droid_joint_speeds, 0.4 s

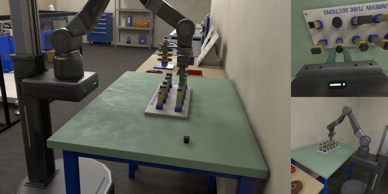R joints 2 49 74 0 57 -1, 627 -85 120, 0 0 -100, 1 100 0, 23. Torso joints 497. Base. Camera 664 -1193 431, -16 93 -33, 98 18 3

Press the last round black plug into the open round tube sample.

[0.00, -0.05, -0.02, 0.00, 0.07, 0.00, 0.99, 0.000, 0.000, 0.000, 0.000]
